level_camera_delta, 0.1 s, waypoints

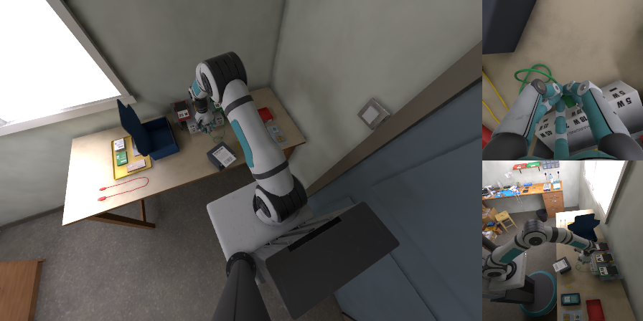R -198 781 614, 3 99 -12, -41 12 90, 17, tips 0 -12 145, 10 -3 144, 15 12 146, -14 11 146, -11 -3 144. Base. Camera 1693, 0 89 46, 100 0 0

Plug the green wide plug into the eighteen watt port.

R500525505500501500485t500502499i500499499m493499497r507498498l501500499 B500501500
